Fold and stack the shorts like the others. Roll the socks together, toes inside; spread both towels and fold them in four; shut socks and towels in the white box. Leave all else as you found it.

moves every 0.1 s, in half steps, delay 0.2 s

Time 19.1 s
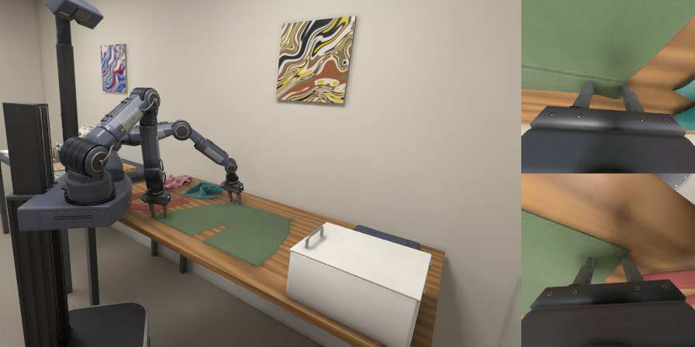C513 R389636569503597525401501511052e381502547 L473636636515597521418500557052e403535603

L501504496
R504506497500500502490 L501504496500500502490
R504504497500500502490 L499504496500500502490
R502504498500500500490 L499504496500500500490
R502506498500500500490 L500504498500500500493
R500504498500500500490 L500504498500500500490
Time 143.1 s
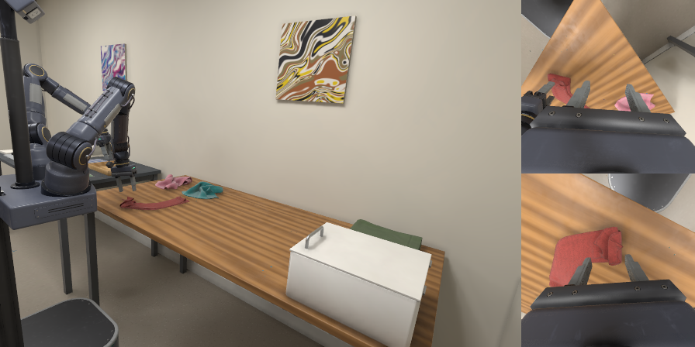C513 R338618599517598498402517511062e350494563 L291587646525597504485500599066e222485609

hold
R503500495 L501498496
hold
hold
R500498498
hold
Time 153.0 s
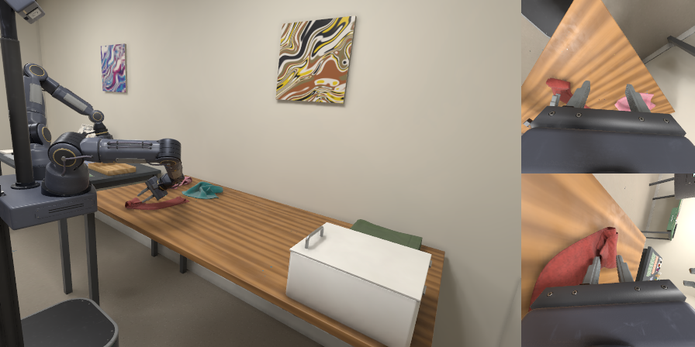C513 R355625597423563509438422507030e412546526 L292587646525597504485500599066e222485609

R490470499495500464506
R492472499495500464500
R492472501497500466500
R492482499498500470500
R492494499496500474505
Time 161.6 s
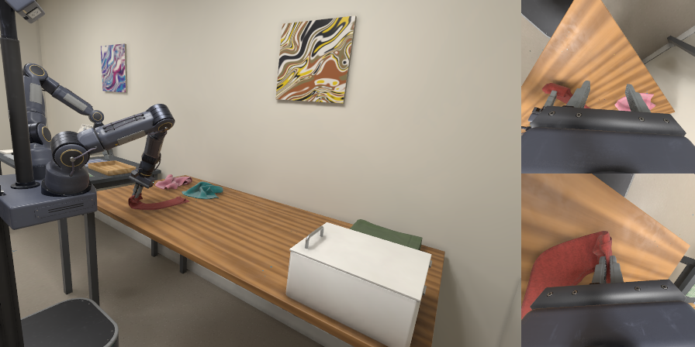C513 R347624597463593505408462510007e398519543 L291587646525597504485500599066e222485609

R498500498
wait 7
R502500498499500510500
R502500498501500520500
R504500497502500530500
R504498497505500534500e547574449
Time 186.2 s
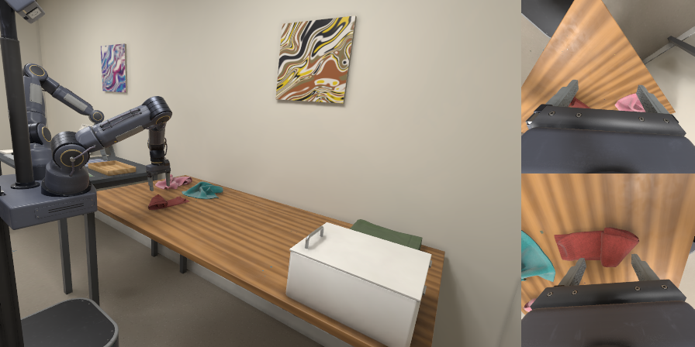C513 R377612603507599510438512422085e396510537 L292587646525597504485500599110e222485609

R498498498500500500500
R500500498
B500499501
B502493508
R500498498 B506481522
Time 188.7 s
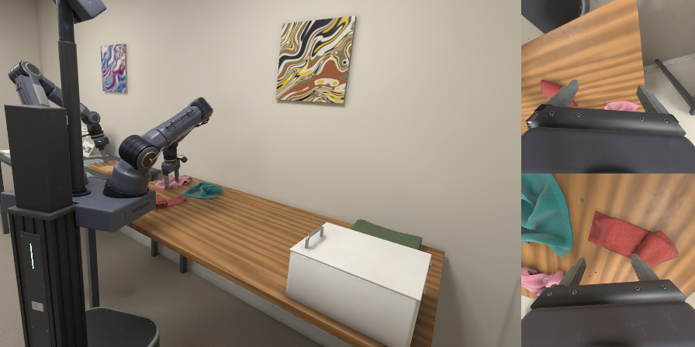C513 R385612625504599514474515405085e431508575 L295588632524596512452501588110e244487572

R487506476504510497500 L540512511499528496500
R486506474504510499500 L542514512499530496500
R484508472504510499500 L544514512501532496500
R483508468504512497500 L546514512501532494500
R481508468504512497500 L550514513501534494500
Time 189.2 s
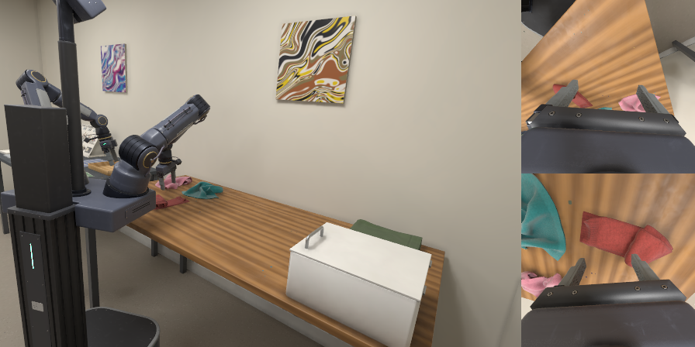C513 R382614619507598517466518408085e427505576 L306592635530595505476502597110e242496583

R483508468504512497500 L550516513499534494500
R483508468506512499500 L550516513499536494500
R483508468506512497500 L548516513501536496500
R483508466504512497500e482504515 L550516513501536496500
R483508468504512497500 L548516511501534494500
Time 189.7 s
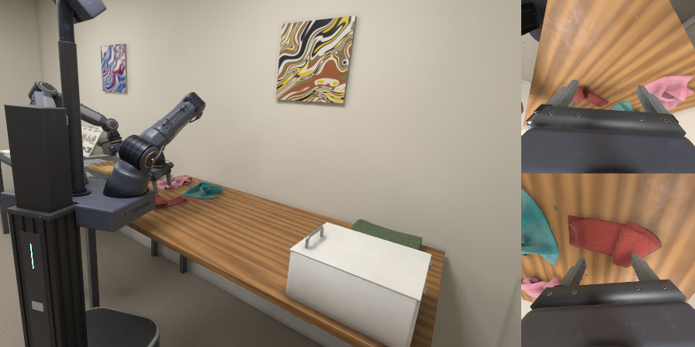C513 R377617611511597520456523413085e421503579 L319596639534594494508503600110e245507597

R483508468504512499497 L548516511499534494500e523554547
R483508468504512499500 L546514512499532494500e528552545
R484508470504512497500 L546514514501532496500e530548540
R484508472504510497500 L544512512501530496500
R486508472504510497500 L540512511501528496500
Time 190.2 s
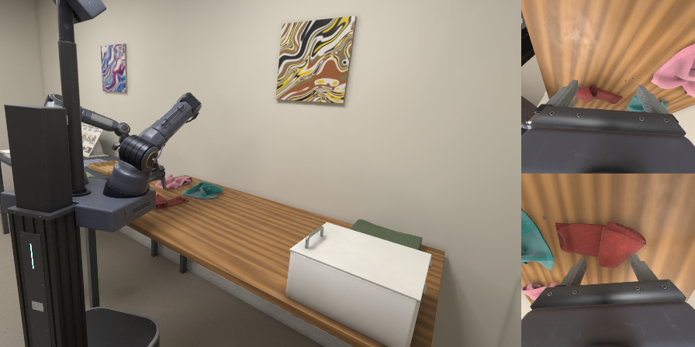C513 R373619604515596522448527419082e416504582 L331601643535592483538502593110e251520608

R488506473504510499500 L536512509501526496500
R489504477504508499500 L534510509501524496500
R489504479502506500500 L529508508499522496500
R492504483502506498500 L523506507500518498500
R496502488 L514504502
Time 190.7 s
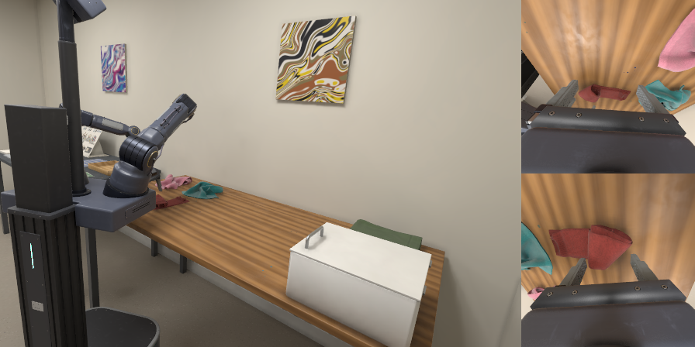C513 R369621598518595524442530424082e410506586 L340604646534591475558500581110e260528615

R499500494
L502500498500500500500
L500498498
hold
hold
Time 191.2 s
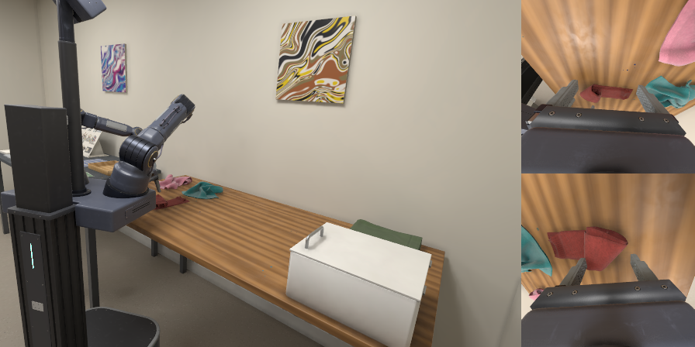C513 R369621597519595524441531425082e409506587 L342605646533591473562500578110e262530617

hold
hold
R498500498 L500498498
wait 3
R502506500
R502516500502500500500
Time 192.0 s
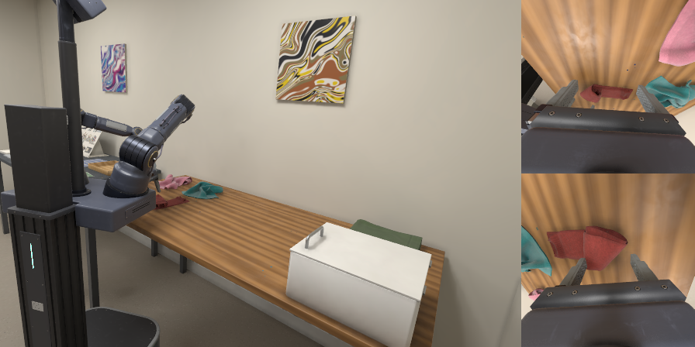C513 R368621597519595524441531425082e408507587 L342605646533591474562500578110e262530617

R504524501
R502528502504500497503
R502530502504500497500
R502530502504500497500
R505524503
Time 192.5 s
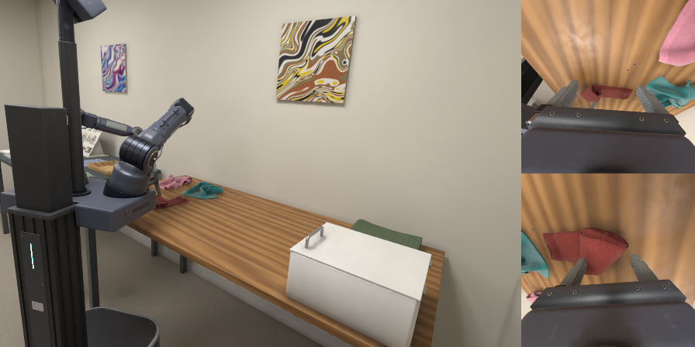C513 R369628597520594526441533426082e406512591 L342605646533591474562500578110e262530617

R504520501502500498495
R502512502500500500500
R502506500498500502500
R504504501497500505500
R505504503497500505496
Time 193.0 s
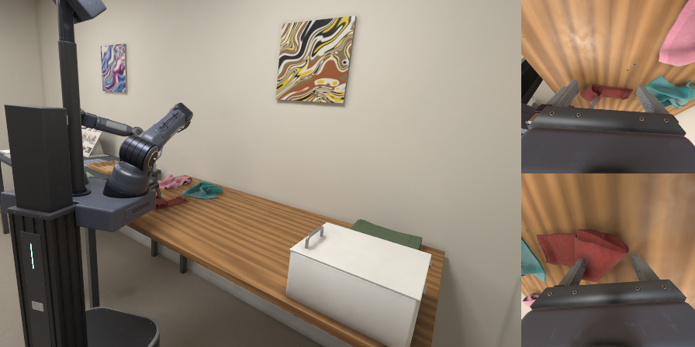C513 R370632598521594526441533426080e406516593 L342605646533591474562500578110e262530617

R505504505495500505500
R505504505494500503496
R505504503494500503500
R504506501495500505496
R504504501
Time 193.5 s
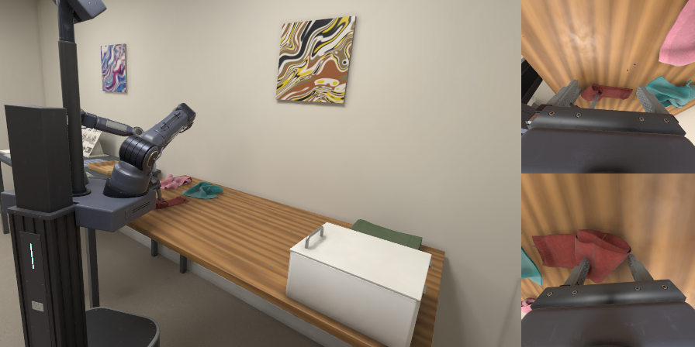C513 R371634600518596522440528425072e409516592 L342605646533591474562500578110e262530617

R504502501496500503496
R502502502
R502502502500500500496
R502500500502500500500
R502500500502500500496
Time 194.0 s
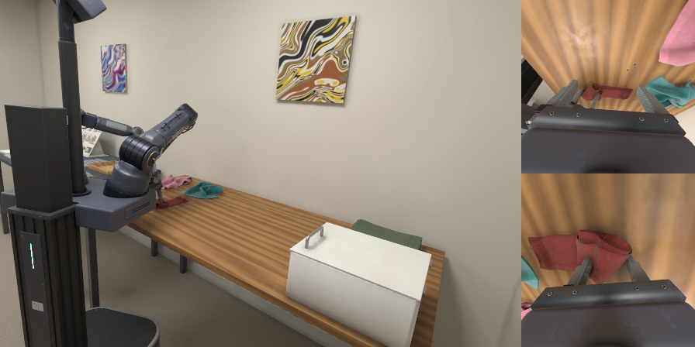C513 R372635601516597519440525424060e411517592 L342605646533591474562500578110e262530617

R504500501504500497500
R504500501504500497496
R502500502
R502500502502500500496
R502502502502500498500
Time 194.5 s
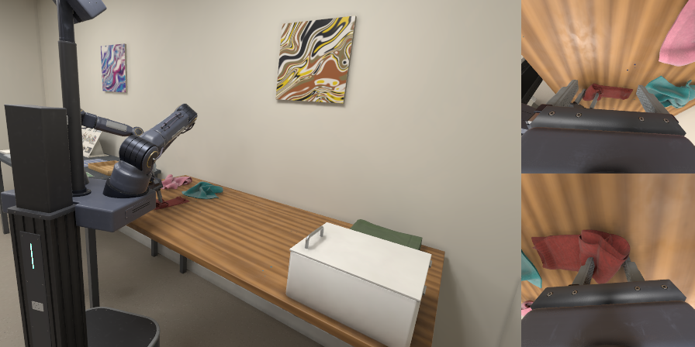C513 R372635602517596522440528425053e410517592 L342605646533591474562500578110e262530617

R504502501502500498496
R502500502502500498500
R502500502502500500496
R502502502502500500500
R502502500502500500496
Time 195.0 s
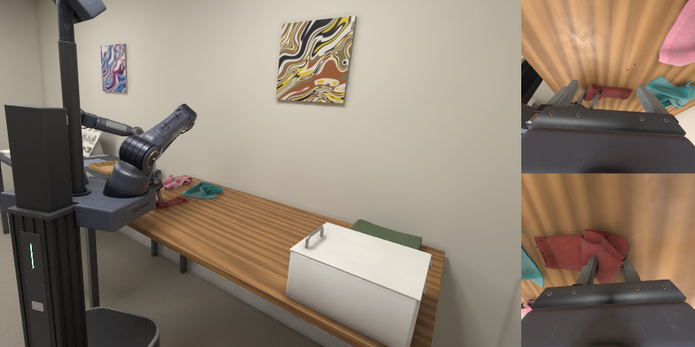C513 R373635603519595523441530425042e410517592 L342605646533591474562500578110e262530617

hold
R500500498500500500496
hold
R500500498500500500496
hold
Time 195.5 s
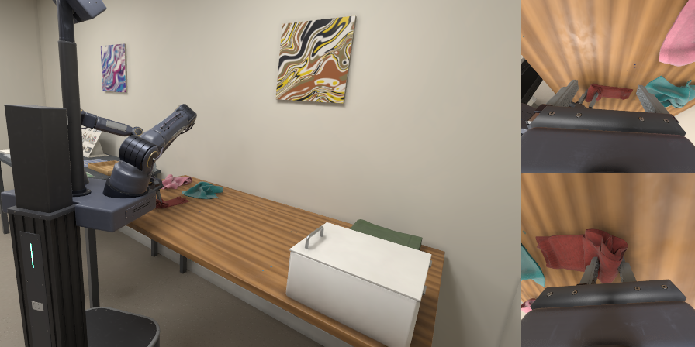C513 R373635603519595524441531426035e410517592 L342605646533591474562500578110e262530617

R500500498500500500496
hold
R500502498500500500496
hold
R500502498500498500496
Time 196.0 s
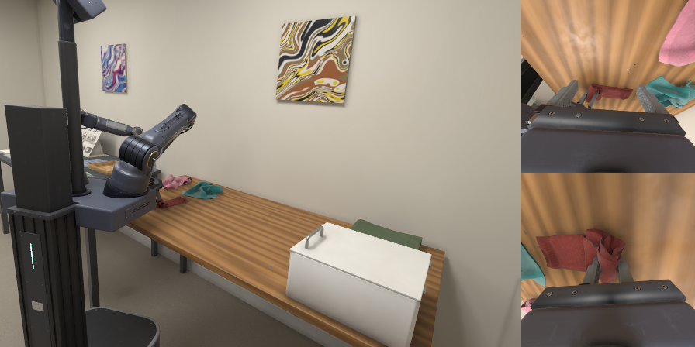C513 R373635603519595524440531426027e409517592 L342605646533591474562500578110e262530617

hold
R500500498500500500496
hold
R500502498498500502496
hold
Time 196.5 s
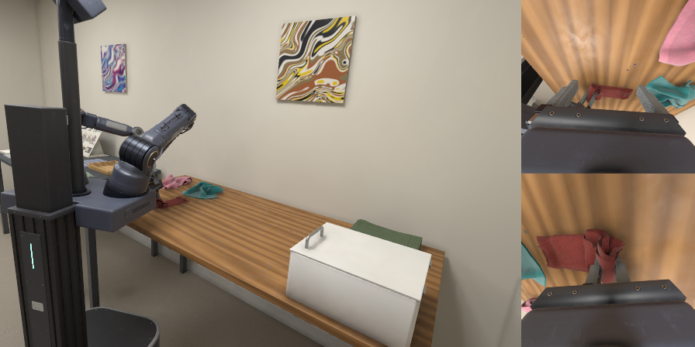C513 R373635603520595525441532426022e409517592 L342605646533591474562500578110e262530617

R499502496500500500496
R499502496
R499502496500500500496
hold
R500502498498500502496
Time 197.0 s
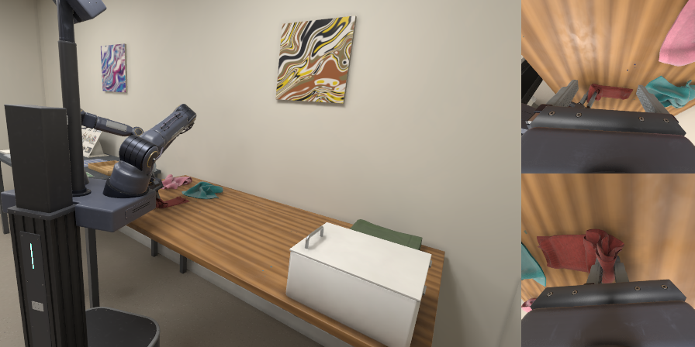C513 R373635603520595525441532426019e409517592 L342605646533591474562500578110e262530617

hold
R499502496500500500505
R499502496
hold
hold
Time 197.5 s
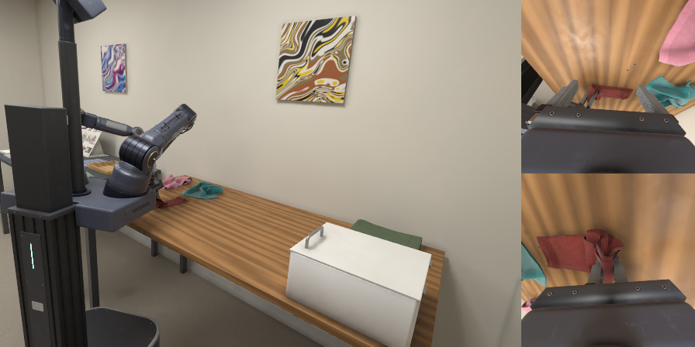C513 R373635603520595525441532426017e409517592 L342605646533591474562500578110e262530617

R502492500489500508500
R504482501480500515500
R505476505476500519505
R507474505476500519500
R505472505476500519500e558496470
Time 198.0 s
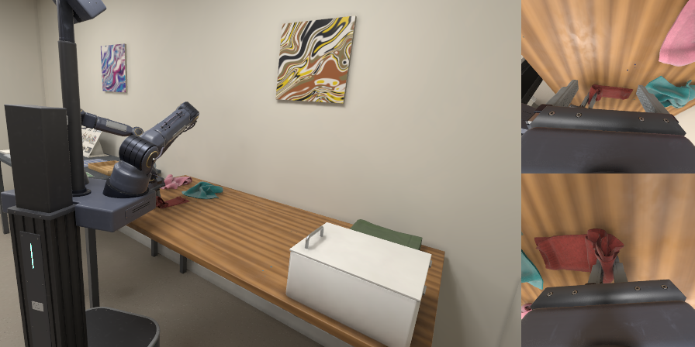C513 R374632604512598514439519423016e416513588 L342605646533591473562500578110e262530617

R505472505478500519500e559504472
R507476507478498517505e556516478
R509482509480498517500
R514486510476500517500
R516484512474500520500
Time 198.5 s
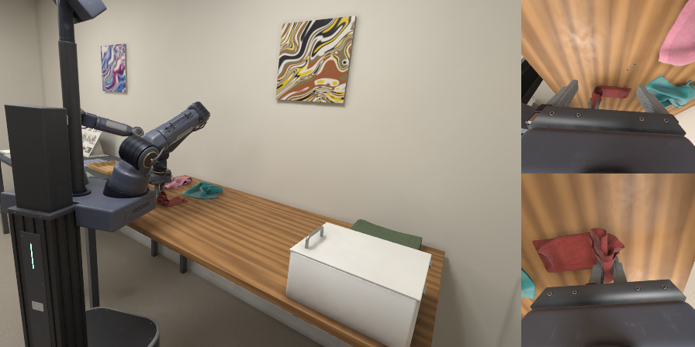C513 R376626606496600495438493422015e430515581 L342604646533591474562500578110e262530616

R516482514473500522500
R516480514473500522500
R514482512474500520500
R512484511480498515505
R507492505489498510500
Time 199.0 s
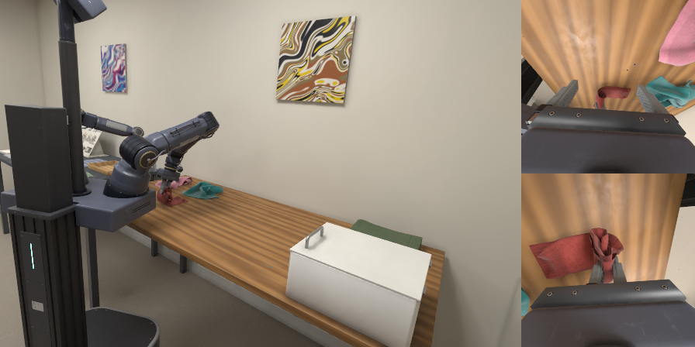C513 R380621610477593472442464427014e440525579 L342605646533591474562500578110e262530616

hold
hold
R498498498
hold
hold
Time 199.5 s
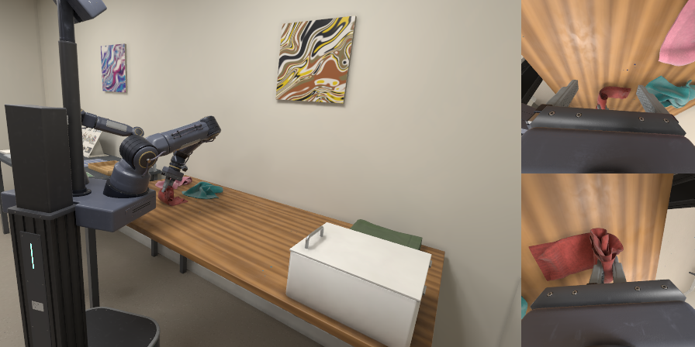C513 R381620611473591467444458429013e441527579 L342605646533591474562500578110e262530616

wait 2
R502502502493500505500
R505504505485500510500
R505508509478500517500
R505508509476500519500
R505508509474500520500
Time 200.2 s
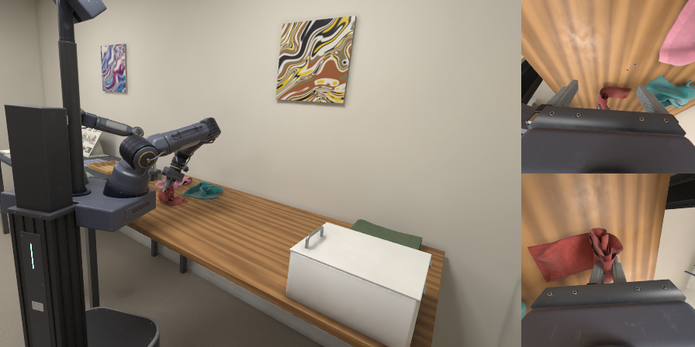C513 R381621612469587461446451432013e441533580 L342605646533591474562500578110e262530617

R505506509476500517500
R505506509478500515500
R505506509482500513500
R508510511487500510500
R510512513493500507500
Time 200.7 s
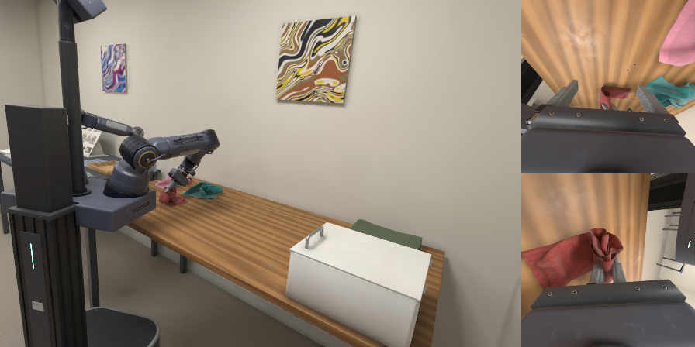C513 R383623615456571445456429445013e439546585 L342605646533591474562500578110e262530616

R512514514495500505500
R514514514495500505500
R512514514495500505500
R512514514495500505500
R507510507
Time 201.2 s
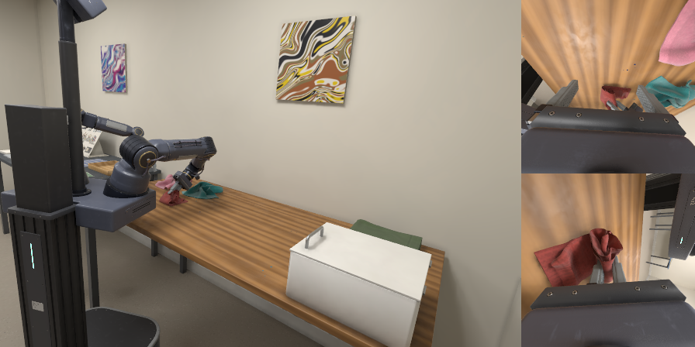C513 R386627619452564440460423450013e435554588 L342605646533591474562500578110e262530616

R502502502498500500500
R500498498
hold
hold
hold
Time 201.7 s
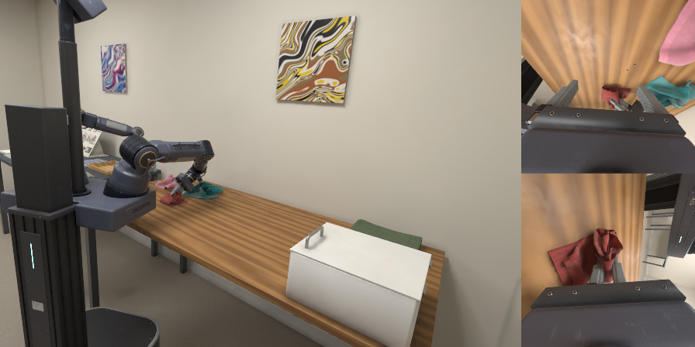C513 R387628621451562438461421452013e433556589 L342605646533591474562500578110e262530616

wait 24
R500496498500500500519
hold
R500496498
hold
hold
R500498498
R505494503502500500500
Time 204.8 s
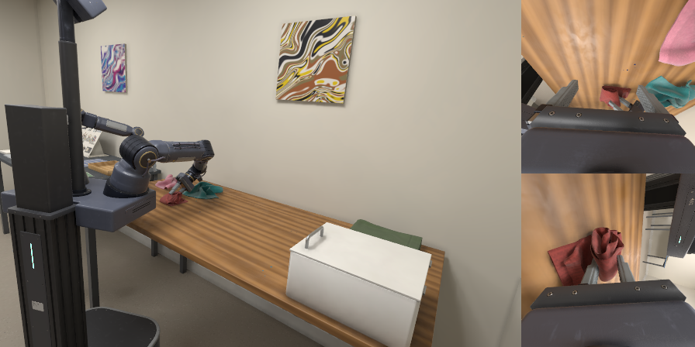C513 R387628621451562438461421452032e433556589 L342605646533591474562500578110e262530616

R510490511502500498503
R512488516504500497500
R515486518506500497500e495500505
R517486520506500497500e496502501
R519486520503500495503e490500503
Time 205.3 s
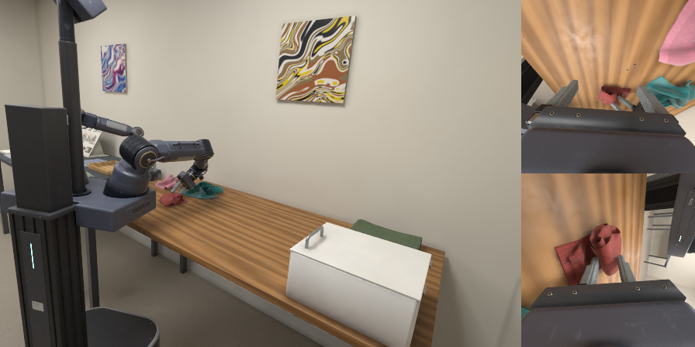C513 R390626624452564440460423450035e433555589 L342605646533591474562500578110e262530616

R515486518504500497500
R512488514505500495506
R507480507514500488500
R502468502524500481505
R502462498527500478500
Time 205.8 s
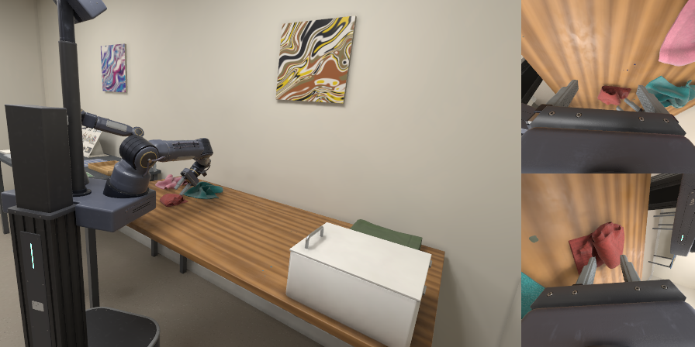C513 R394622629456570444456429445044e433552589 L342605646533591473562500578110e262530616

R502464500529500478506
R502462500529500478500
R500464500529500480503
R497476494524500483500
R492490489520500485504
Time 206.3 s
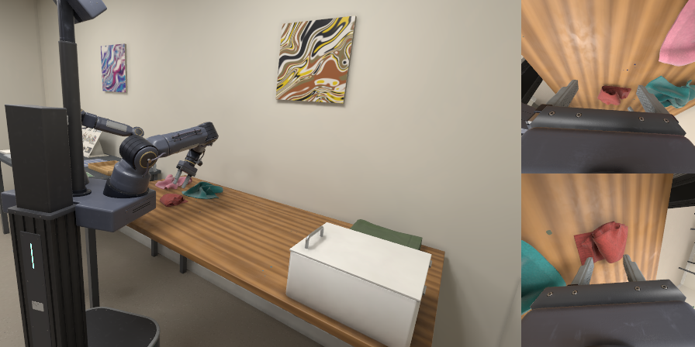C513 R394613629472589465444455430058e438531582 L342605646533591473562500578110e262530616

R488496486518500485500
R488496484522500483506
R485496482526500480500
R485498480526500480505e488454484
R485496480528500480500e482454486
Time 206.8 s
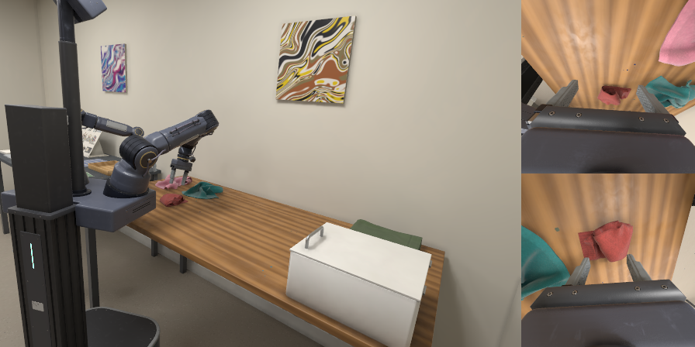C513 R391612625487598483439478424068e437518577 L342605646533591473562500578110e262530616

R487496480528500480504e476454489
R485494480526500480500
R485496480524500481503
R488494484520500483500
R490494485516500488500
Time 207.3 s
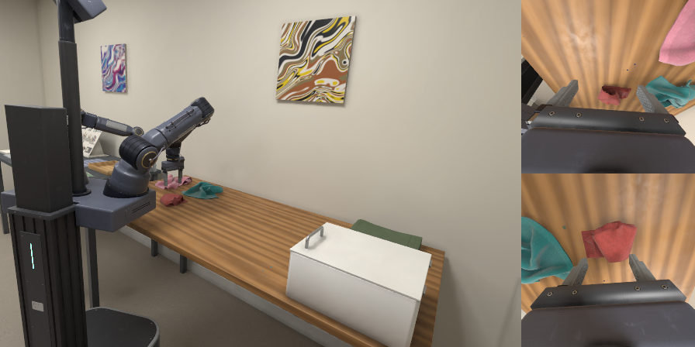C513 R388611621505600506438508422080e431506574 L342605646533591473562500578110e262530617

R495496491509500493500
hold
hold
hold
R499514496502500500510
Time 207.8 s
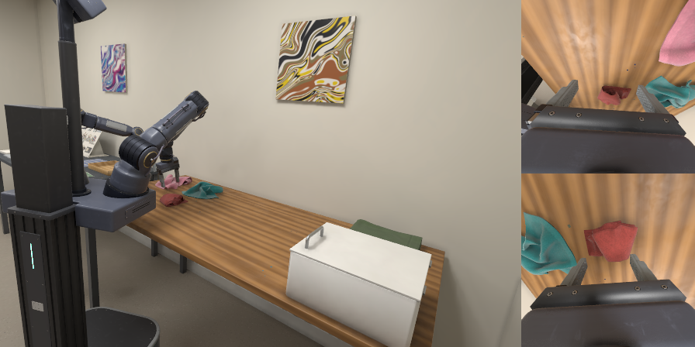C513 R386610619511599513439517423080e427502574 L342605646533591473562500578110e262530617

R497530492504500497519
R497538490504500497500
R495538491504500497529
R497538490504500497500
R497536490504500497500
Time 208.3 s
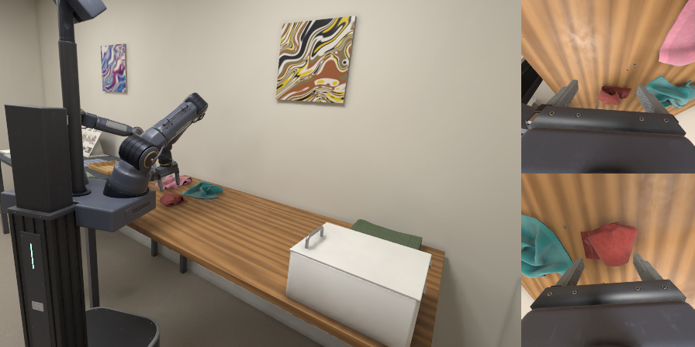C513 R386618618512598516439520423107e425505578 L342605646533591474562500578110e262530617

R497528492
R497522496
R500522498e502522514
R502526498e502526514
R502528498e500524514
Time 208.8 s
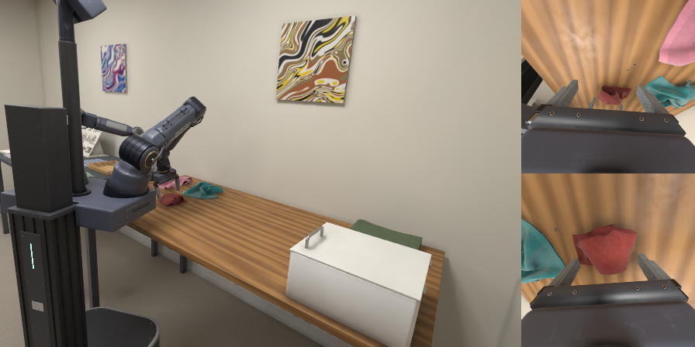C513 R385625617513598517439522424109e423509582 L342605646533591474562500578110e262530617

R500528498e496522515
R500522498e496518513
R500518498e497518510
R500510498
R500504498
